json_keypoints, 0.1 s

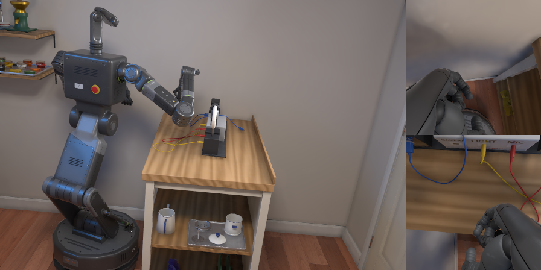R 306 -334 203, 37 79 -49, -1 -53 -85, 11, tips 17 29 107, 18 65 108, 6 44 74, -10 40 66, -22 39 60. L 398 10 74, -19 -61 -77, -71 -46 53, 17, tips 17 -24 106, 17 -69 108, 6 -43 74, -10 -40 66, -22 -39 60. Base. Camera -1721 -1183 812, 89 29 -35, 34 -93 9
{"right": {"points": [260.7, -428.2, 262.3, 305.6, -325.7, 216.4, 305.4, -341.8, 190.4], "thumb": [17.2, 28.9, 106.7], "index": [17.5, 65.3, 108.3], "middle": [5.7, 43.6, 74.4], "ring": [-10.0, 40.4, 65.9], "little": [-21.7, 38.6, 59.6]}, "left": {"points": [420.4, 82.6, 167.1, 384.4, 1.4, 84.3, 410.8, 18.4, 64.5], "thumb": [17.3, -24.1, 106.2], "index": [17.4, -68.9, 107.9], "middle": [6.0, -43.4, 74.0], "ring": [-10.0, -40.1, 65.9], "little": [-21.6, -38.6, 59.7]}, "base": [0.0, 0.0, 0.000]}

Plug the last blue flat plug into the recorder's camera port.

{"right": {"points": [260.3, -428.2, 262.4, 305.2, -325.6, 216.6, 305.0, -341.9, 190.4], "thumb": [17.7, 28.7, 106.7], "index": [17.5, 64.9, 108.1], "middle": [5.7, 43.7, 74.6], "ring": [-10.0, 40.5, 65.5], "little": [-21.4, 38.6, 59.7]}, "left": {"points": [420.0, 82.6, 167.3, 384.0, 1.4, 84.5, 410.5, 18.4, 64.6], "thumb": [17.2, -24.0, 106.3], "index": [17.4, -69.0, 107.9], "middle": [5.7, -43.5, 73.7], "ring": [-10.1, -40.0, 65.4], "little": [-21.4, -38.6, 59.7]}, "base": [2.9, -1.8, -0.091]}
